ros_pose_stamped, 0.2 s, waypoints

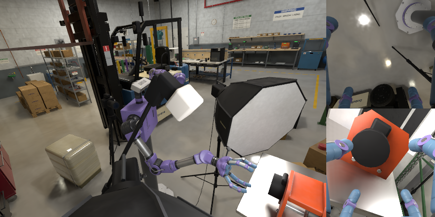R 842 -430 1172, 89 -45 0, -43 -86 -26, 141, tips 0 -80 178, 81 0 179, 0 81 178, -81 0 178. L 329 363 1266, 0 0 -100, 0 -100 0, 195, tips 0 110 179, 110 0 179, 0 -110 179, -110 0 179. Camera 614 -1133 1924, -29 86 -42, 96 28 -9
right_pose: {position: {x: 0.8423, y: -0.4300, z: 1.1718}, orientation: {x: 0.660, y: -0.252, z: 0.704, w: 0.071}}
right_gripper: {position: 0.1413}
right_thumb: {thumb_x: 0.0000, thumb_y: -0.0802, thumb_z: 0.1784}
right_index: {index_x: 0.0807, index_y: 0.0003, index_z: 0.1785}
right_middle: {middle_x: -0.0001, middle_y: 0.0807, middle_z: 0.1784}
right_ring: {ring_x: -0.0809, ring_y: 0.0001, ring_z: 0.1783}
left_pose: {position: {x: 0.3286, y: 0.3634, z: 1.2660}, orientation: {x: -1.000, y: 0.000, z: 0.000, w: 0.000}}
left_gripper: {position: 0.1954}
left_thumb: {thumb_x: 0.0000, thumb_y: 0.1098, thumb_z: 0.1788}
left_index: {index_x: 0.1099, index_y: 0.0000, index_z: 0.1788}
left_middle: {middle_x: 0.0000, middle_y: -0.1099, middle_z: 0.1788}
left_ring: {ring_x: -0.1099, ring_y: 0.0000, ring_z: 0.1788}

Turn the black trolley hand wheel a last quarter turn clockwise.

finished: true
